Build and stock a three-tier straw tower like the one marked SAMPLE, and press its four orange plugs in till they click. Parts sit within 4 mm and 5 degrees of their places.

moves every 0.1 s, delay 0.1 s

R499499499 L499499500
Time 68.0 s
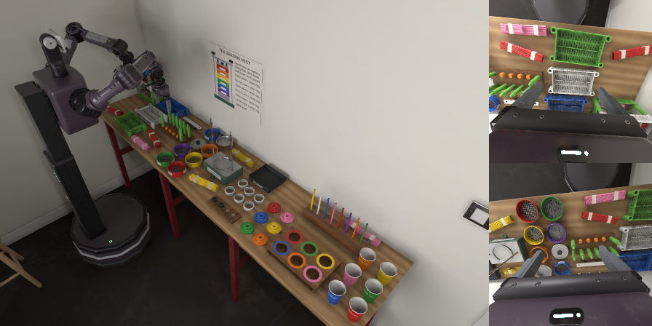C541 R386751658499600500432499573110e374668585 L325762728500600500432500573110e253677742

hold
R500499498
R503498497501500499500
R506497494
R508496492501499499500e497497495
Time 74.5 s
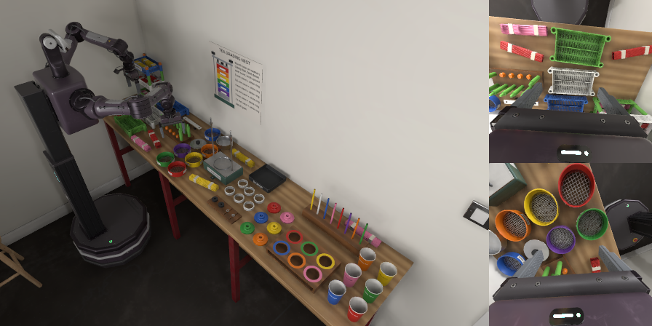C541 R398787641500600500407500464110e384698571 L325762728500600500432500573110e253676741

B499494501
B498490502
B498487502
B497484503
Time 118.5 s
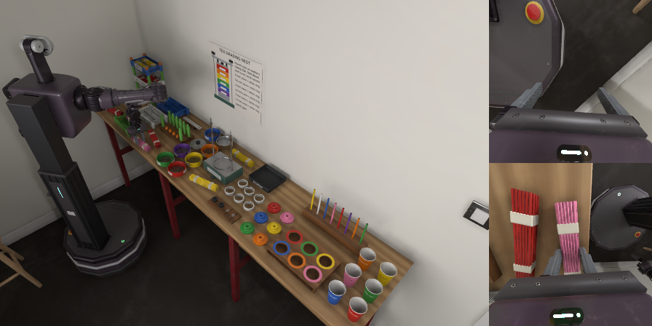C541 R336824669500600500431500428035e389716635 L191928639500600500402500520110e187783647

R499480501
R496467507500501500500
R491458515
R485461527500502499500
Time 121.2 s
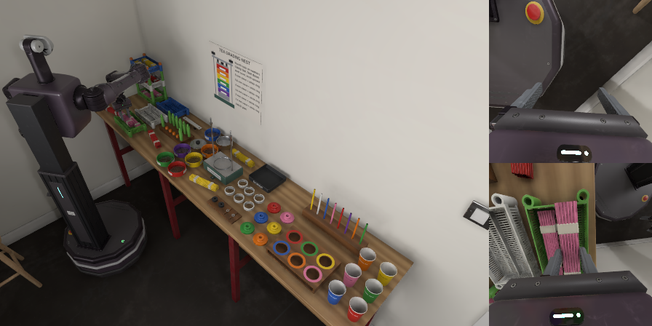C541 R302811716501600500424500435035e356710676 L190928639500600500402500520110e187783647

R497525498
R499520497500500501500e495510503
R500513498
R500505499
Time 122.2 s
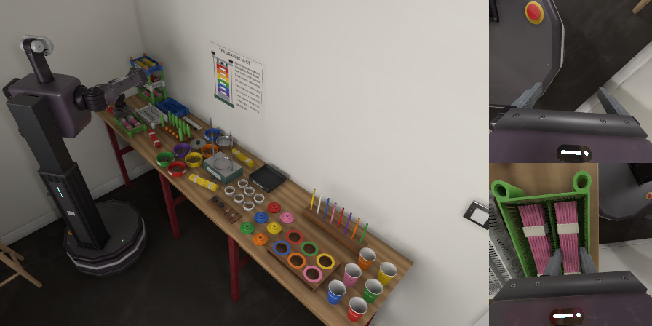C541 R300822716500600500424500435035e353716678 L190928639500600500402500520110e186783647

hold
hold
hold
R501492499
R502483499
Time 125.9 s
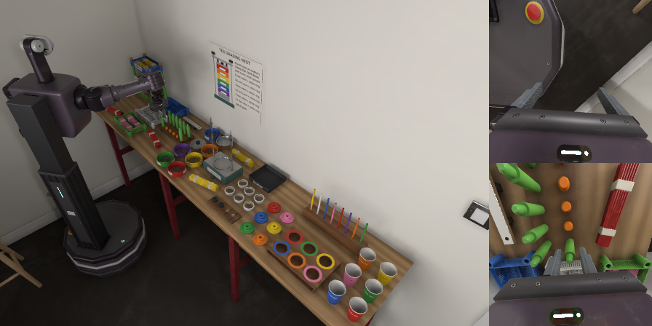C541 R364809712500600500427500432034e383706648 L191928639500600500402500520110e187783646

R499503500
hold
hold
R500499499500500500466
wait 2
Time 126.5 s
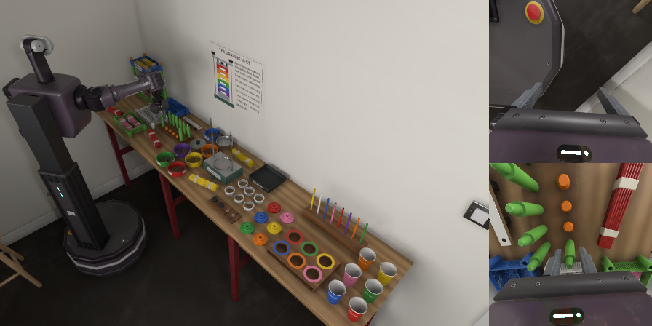C541 R364810712500600500427500432034e383706649 L190928639500600500402500520110e187783646

R499499499
hold
hold
hold
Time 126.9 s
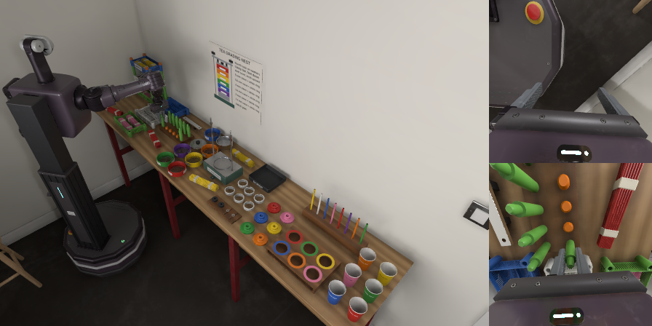C541 R364810712500600500427500432019e383706649 L190928639500600500402500520110e187783646

hold
R499491499
R498481499
R491473501
R482469503
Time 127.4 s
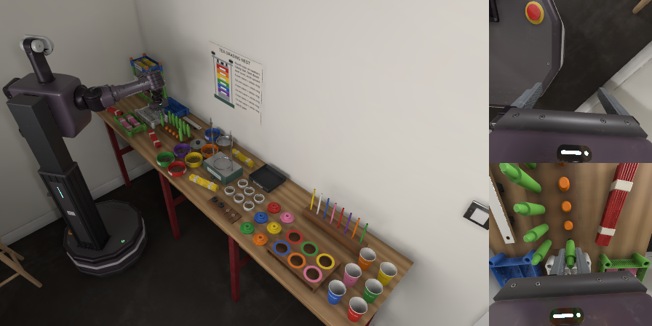C541 R363805712500600500427500432019e383705648 L191928639500600500402500520110e187783646

R468473508500501500500
R455481511e485491523
R448487512e481493528
R447491513e478494529
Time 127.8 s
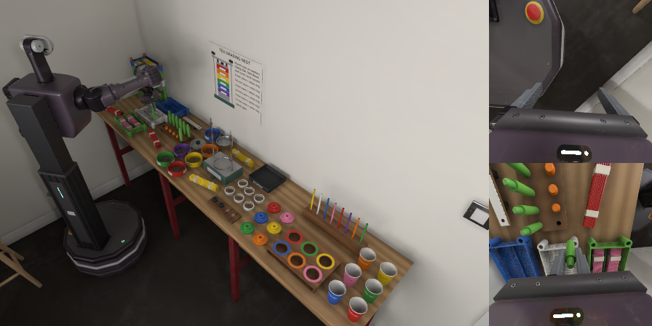C541 R348795716500600500426500432019e380701652 L190928639500600500402500520110e187783646

R447495512500501500500
R447496512e472496530
R448498512500501501500e467492530
R449499513e466495528
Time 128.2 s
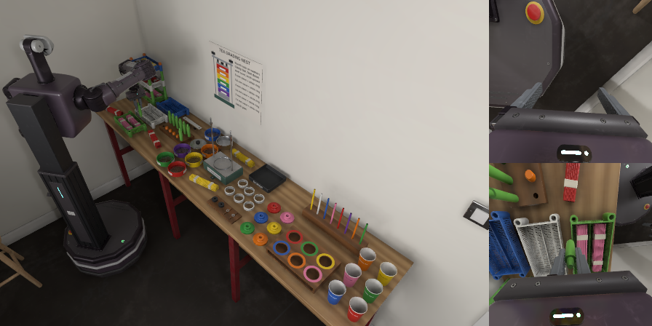C541 R325793721500600500426500433019e369698665 L190928639500600500402500520110e187783647

R448500512501501500500e464501527
R448501512e462505526
R448502513500501500500e459506524
R449503512e458507521
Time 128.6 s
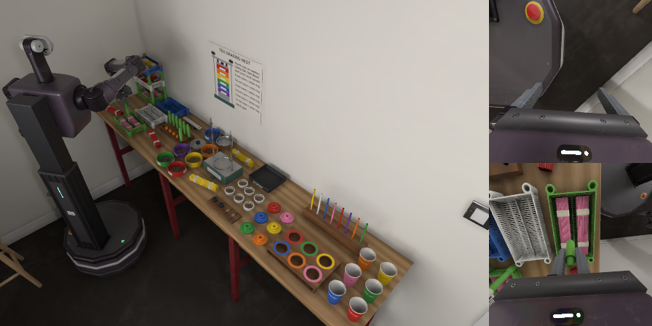C541 R301793727500600500425500434019e353698677 L190928639500600500402500520110e187783647

R454504510e460508517
R460504509501501501500e464507513
R470504507
R480504505
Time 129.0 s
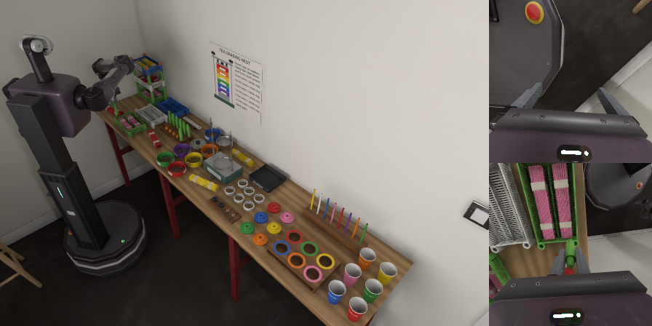C541 R282796731500600500424500435019e335701684 L190928639500600500402500520110e187783646

R491505502
R498506499
hold
R501501499
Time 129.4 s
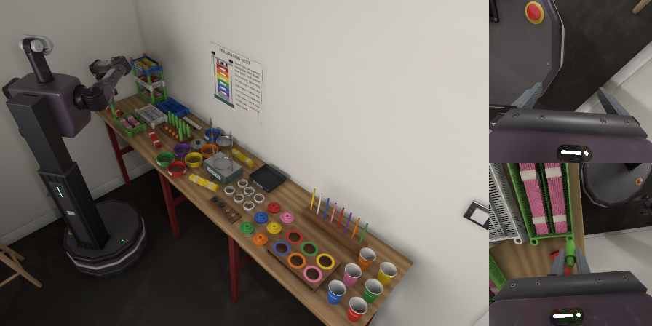C541 R278798732500600500424500435019e330703685 L190928639500600500402500520110e187783646

hold
hold
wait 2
R502499498
hold
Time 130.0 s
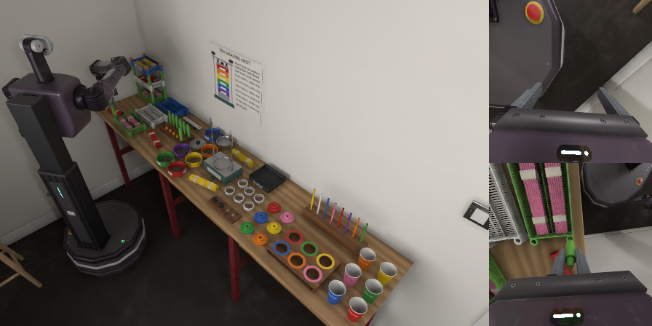C541 R278798732500600500424500435019e330703685 L190928639500600500402500520110e187783646

hold
R501499499
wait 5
R500504499500500499500
R500509498
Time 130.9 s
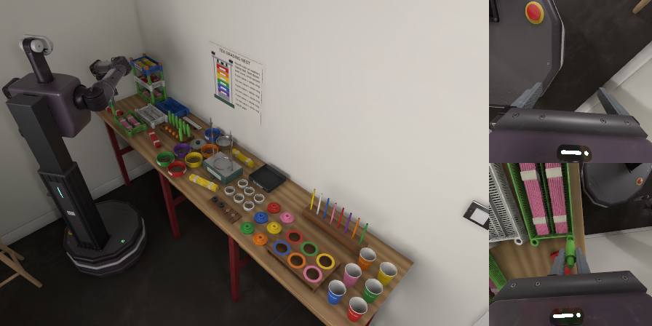C541 R278798732500600500424500435019e330703685 L190928639500600500402500520110e187783646

R500510498
R501510499
R501510499
R501509499
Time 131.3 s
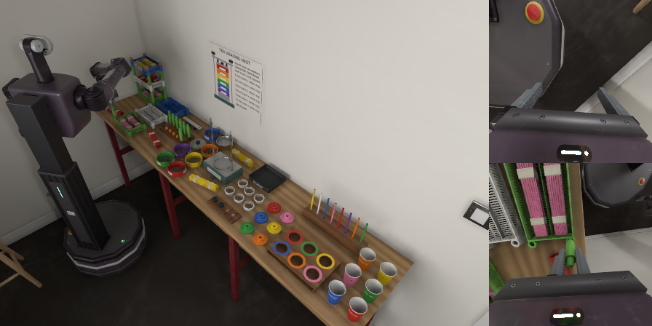C541 R278803732501600500424500435019e329706686 L190928639500600500402500520110e187783646

R501506498
hold
hold
R501499499500500500510
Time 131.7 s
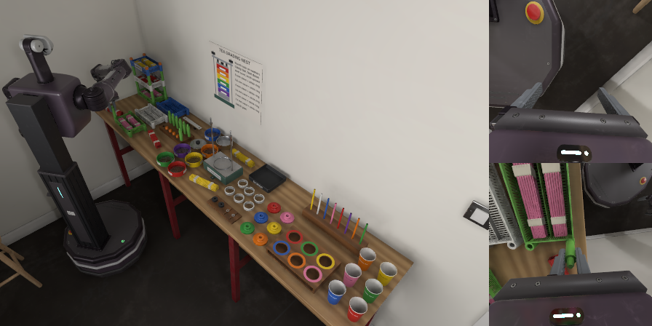C541 R278806732500600500424500435019e329707686 L190928639500600500402500520110e187783646

hold
hold
hold
hold
hold
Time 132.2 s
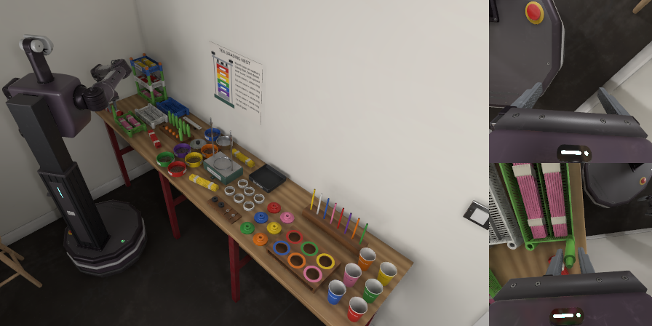C541 R278805732501600500424500435029e329707686 L190928639500600500402500520110e187783646

R500498499
R500491499
R501483499
R502473498
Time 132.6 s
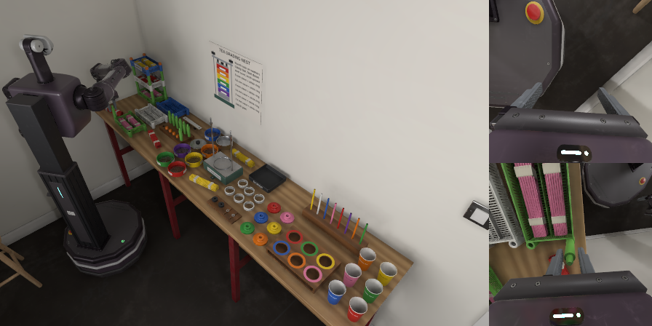C541 R278803732501600500424500435029e329706686 L190928639500600500402500520110e187783646

R505467498e504475496
R520469496e514470492
R536476494500500500505e528476488
R547485493
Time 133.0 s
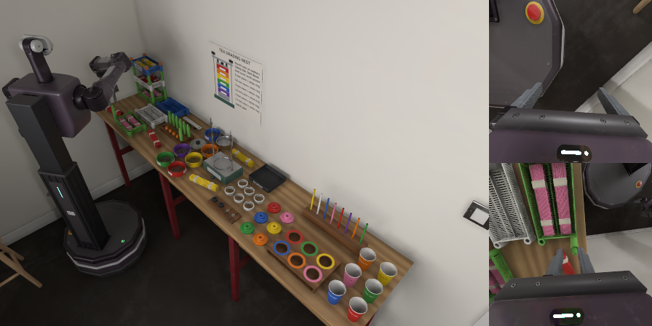C541 R284790732501600500424501435029e333697684 L190928639500600500402500520110e187783646

R551492493
R552496493500499500500
R552498493
R552500492500499500500e530496481
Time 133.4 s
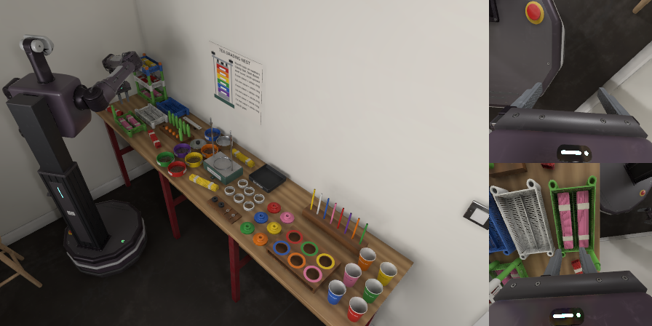C541 R306787730500600500424500435034e349693677 L190928639500600500402500520110e187783646

R552501492
R552502492
R552503493
R552504493
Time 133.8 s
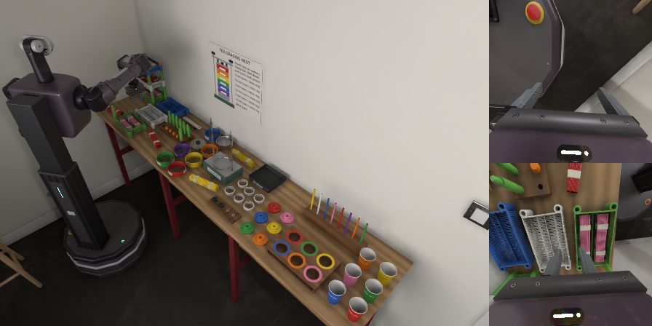C541 R329788727500600500425500434034e363692668 L190928639500600500402500520110e187783646

R551505493500499500500e517501483
R551505493e515501484
R551504493e513502486
R550505493500500499500e513508487
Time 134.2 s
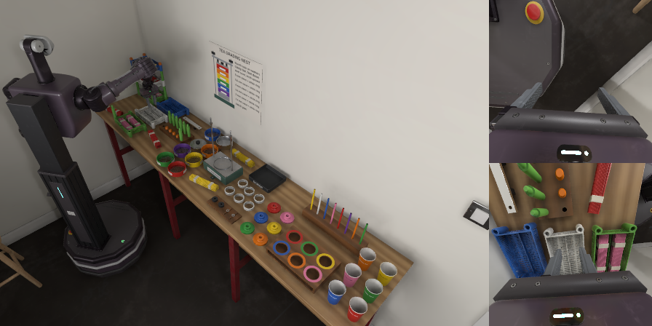C541 R351790725500600500425500433034e372692659 L190928639500600500402500520110e187783647

R546506493e512513489
R539505494
R530503496500499500500
R520502497
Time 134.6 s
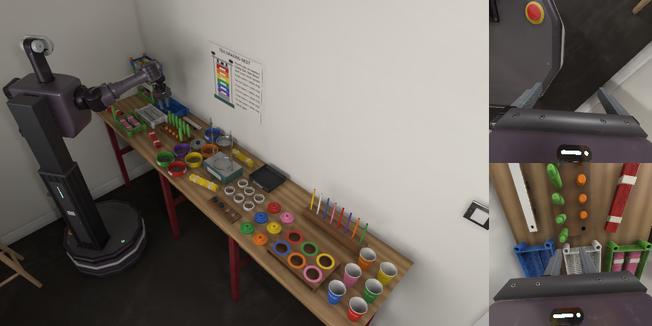C541 R371793723500600500426500433034e378696654 L191928639500600500402500520110e187783647

R511501497
R504500498
R501499499
hold
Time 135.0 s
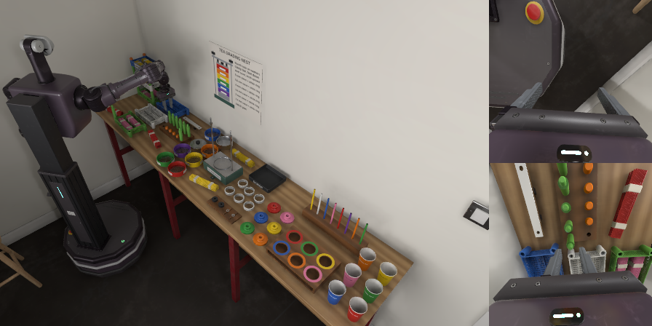C541 R375794722500600500426500433034e379697652 L191928639500600500402500520110e187783647

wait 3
R498499500
R497499500
hold
hold
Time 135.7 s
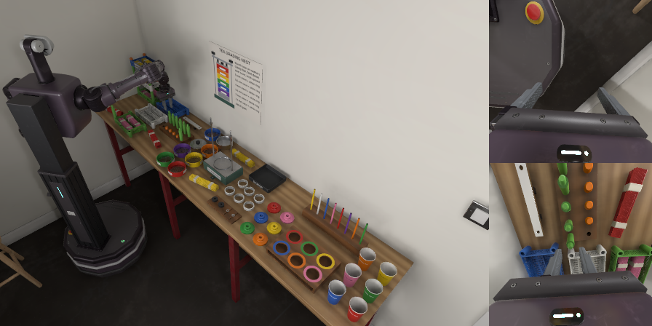C541 R375794722500600500426500433034e379697653 L190928639500600500402500520110e187783647

hold
R499505499500499500500
R499513499
R499521499500499500500e500516505
R499525499
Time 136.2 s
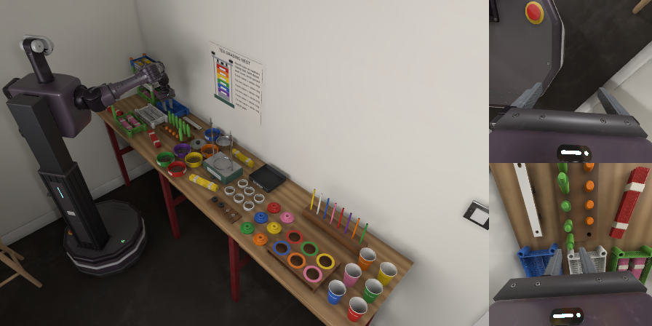C541 R375796722500600500427500432034e378698653 L190928639500600500402500520110e187783647

R500525499
R500522499
R499516498e499514504
R499509499e500512502 Le501500499
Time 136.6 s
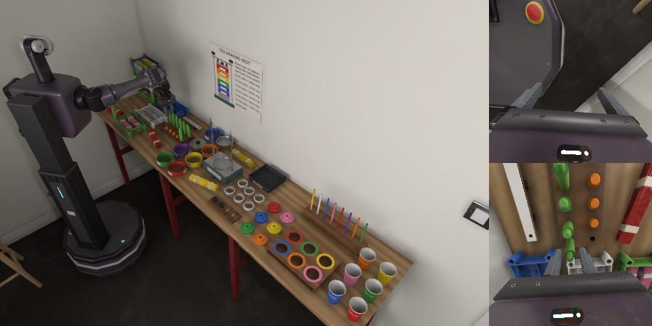C541 R375807722500600500427500432034e378705655 L191928639500600500402500520110e187783647

hold
R500500499
R499499499500500499466
R499499499
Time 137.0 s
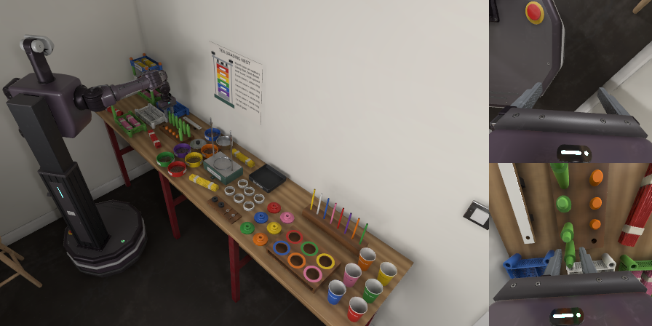C541 R375810722500600500427500432034e379708655 L191928639500600500402500520110e187783646

hold
hold
hold
hold
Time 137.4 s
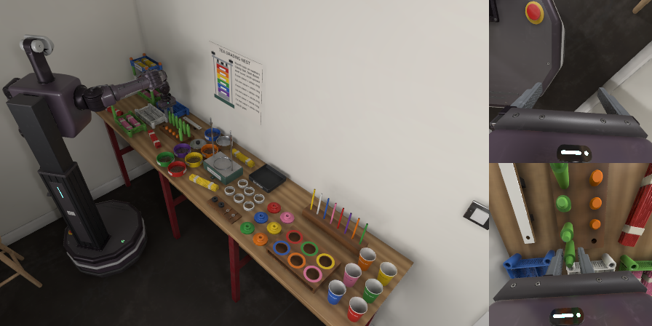C541 R375810722501600500427500432021e378708655 L190928639500600500402500520110e187783646

hold
hold
R499490499
R498480499
R490471502
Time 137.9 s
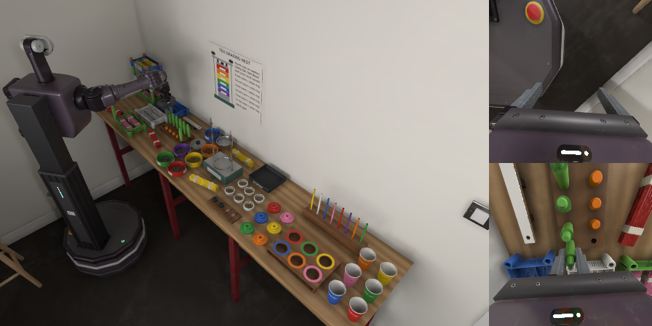C541 R375809722501600500427500432019e379707655 L191928639500600500402500520110e187783646

R480468507
R465472512500500500500
R453481516500501500500
R448488518e479495525
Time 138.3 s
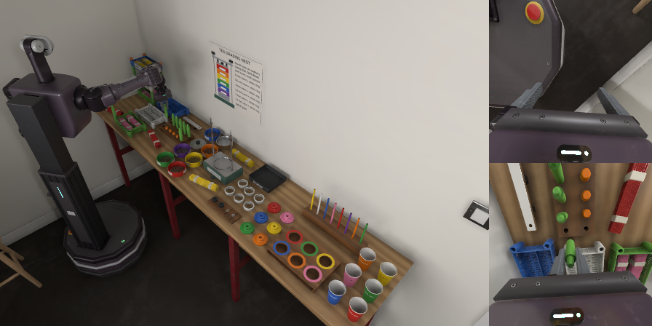C541 R366797725500600500427500432019e377702656 L191928639500600500402500520110e187783646

R447492518500501500500e475495527
R447495519
R447497519500501501500
R447499518500501501500e465496527
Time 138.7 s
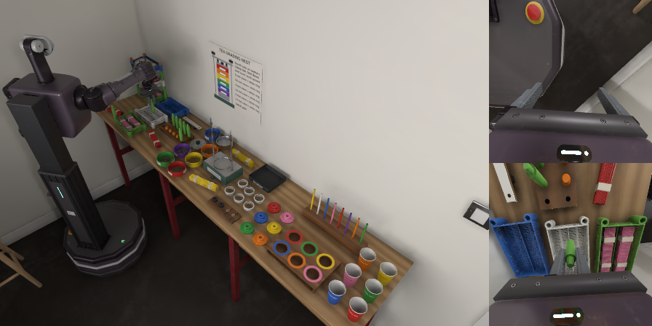C541 R343793733501600500426501433019e367701667 L191928639500600500402500520110e187783646

R447501518501501500500e462497526
R448501519501501500500e459502525
R448503518
R452504517500501500500
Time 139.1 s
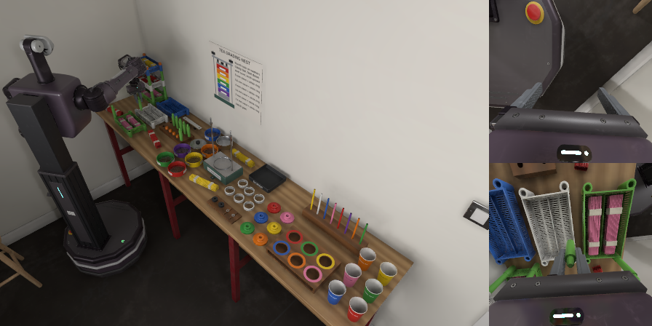C541 R320793742500600500425500434019e351700678 L190928639500600500402500520110e187783647

R458505514
R468504510501501501500
R478504507
R490505503
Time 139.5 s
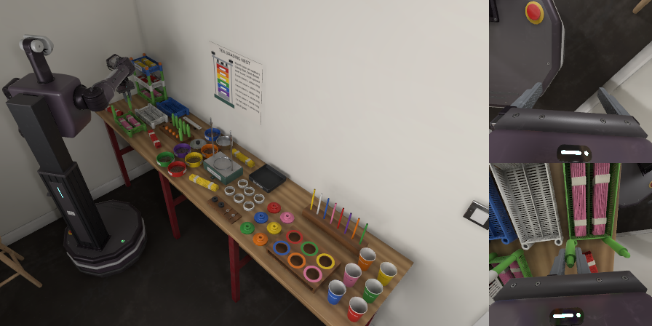C541 R301796748500600500424500435019e334704685 L190928639500600500402500520110e187783646

R497507500
hold
hold
R501499499
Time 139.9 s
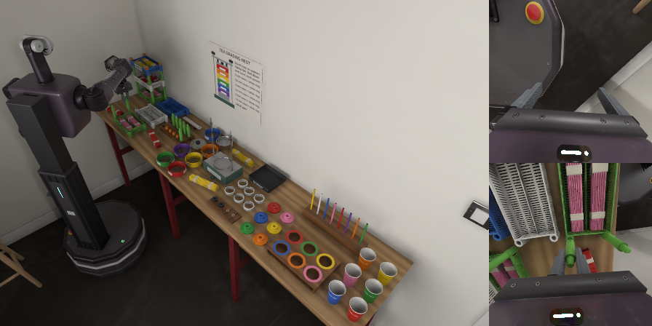C541 R298798749500600500424500435019e331706686 L190928639500600500402500520110e187783646

hold
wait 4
R501499498500500499500
R501500498
R501504499
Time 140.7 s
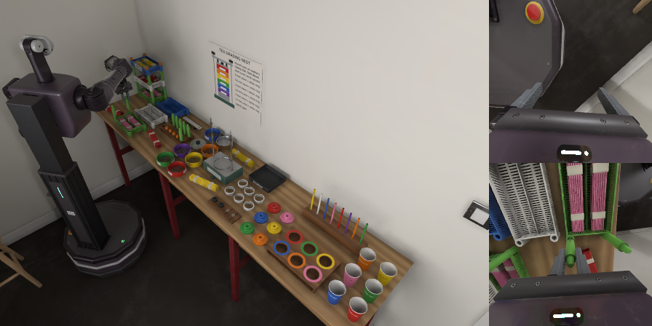C541 R298798749500600500424500435019e330706686 L190928639500600500402500520110e187783646

R501509499
R501510499
R501509499
R501510499
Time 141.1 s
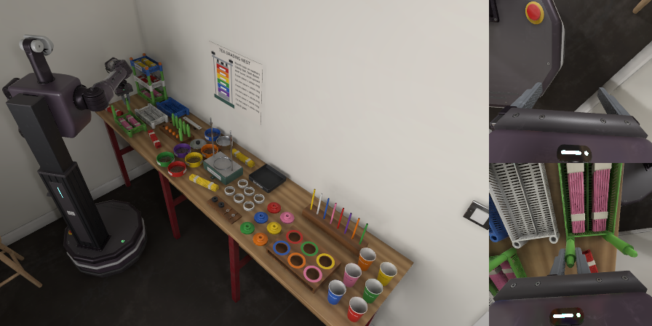C541 R298802750500600500424501435019e329708686 L190928639500600500402500520110e187783646

R501510498
R501506498
hold
hold
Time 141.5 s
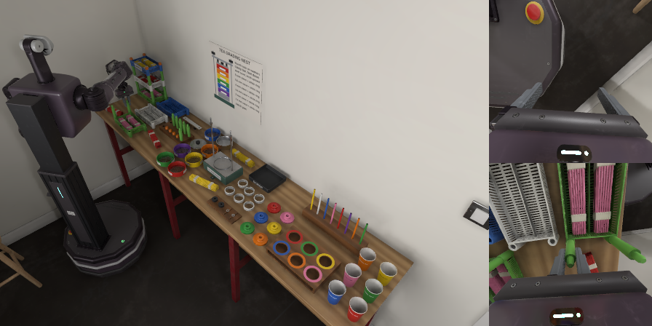C541 R298805750500600500424501435019e329711686 L190928639500600500402500520110e187783646

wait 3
R502499498
hold
R502500498
hold
hold
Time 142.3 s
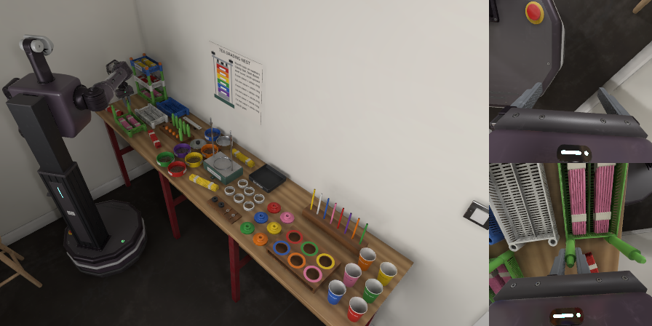C541 R299805749500600500424500435019e329711686 L190928639500600500402500520110e187783646

R500500499
R500500499500500500510
hold
R500500499500500500500
hold
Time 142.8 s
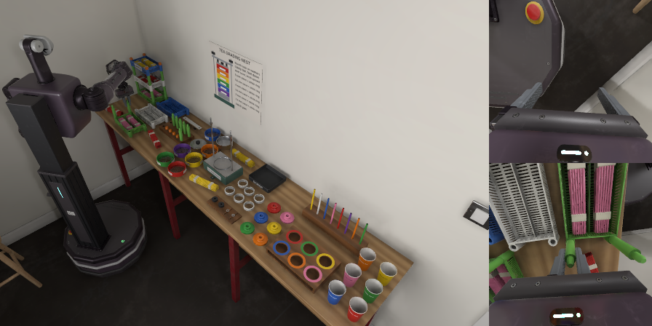C541 R298805750500600500424500435024e329711686 L190928639500600500402500520110e187783646

R500498499
R501491498
R501485498
R503485496
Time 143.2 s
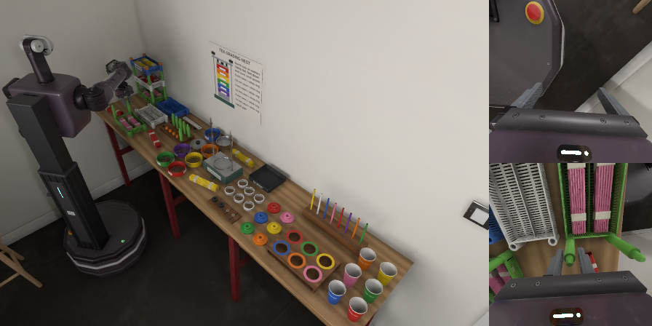C541 R298804750500600500424500435029e329710686 L190928639500600500402500520110e187783646

R508489491e510491497
R519492480e529488492
R531494470500500500505
R539494465
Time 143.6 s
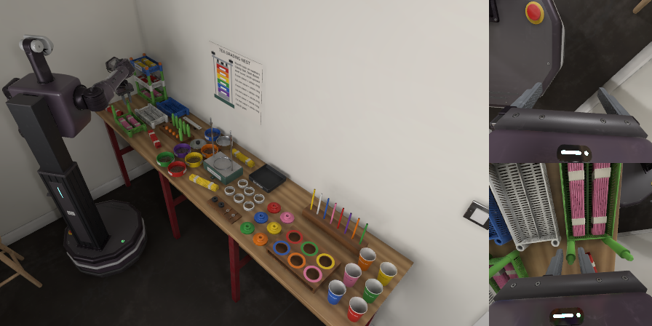C541 R302799746501600500424501435029e336705684 L190928639500600500402500520110e186783647

R543495464500499501500
R544495467
R546496469e538492472
R547496471
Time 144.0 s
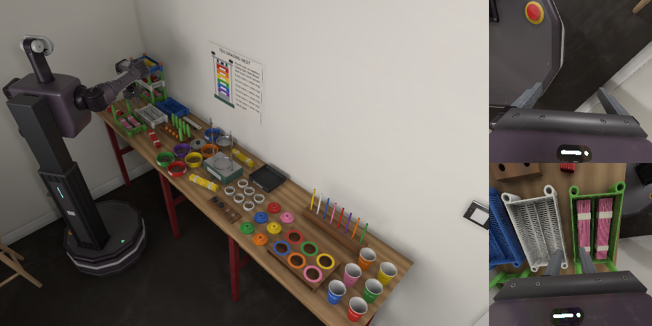C541 R320797732500600501424500435034e359702673 L190928639500600500402500520110e186783647

R549496474499499500500
R550496477
R551497480
R553497483e519497473
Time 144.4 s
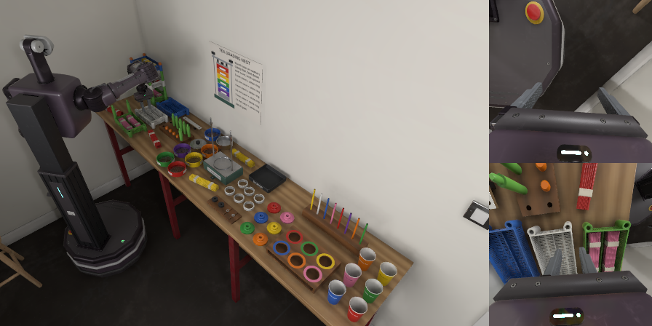C541 R342796721500600500425500434034e374700659 L190928639500600500402500520110e186783647

R553496486500499499500
R552496490
R550497492
R543497495
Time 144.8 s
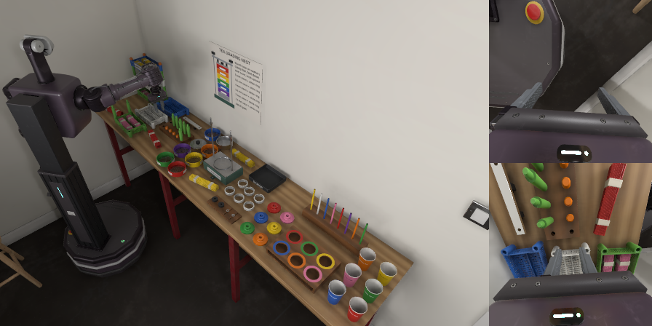C541 R365795715500600500425500433034e382699648 L191928639500600500402500520110e187783646

R534498497
R523498499
R513498499
R505498499
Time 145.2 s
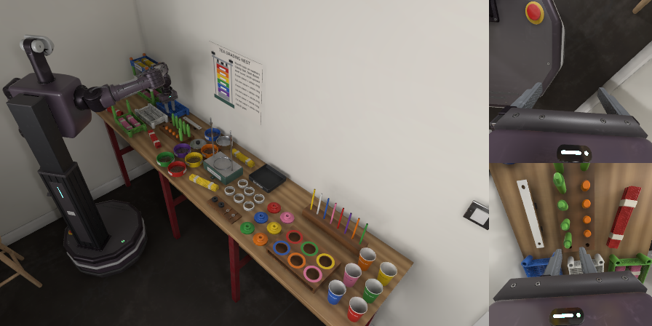C541 R381794714500600500426500433034e384700644 L191928639500600500402500520110e187783646

hold
hold
hold
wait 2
R497499500
